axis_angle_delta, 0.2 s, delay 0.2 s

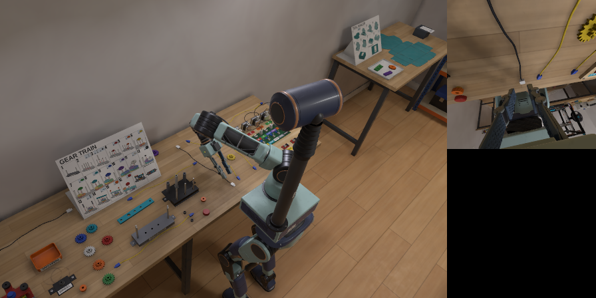R 336 20 63, -70 -12 -70, 18 -98 -1, 32. Base. Camera -437 882 1384, 48 -52 -71, -66 -75 9

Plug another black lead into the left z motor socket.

position: -3.0 -0.9 -3.1; rotation: 0.04 -0.30 -0.95 0.9
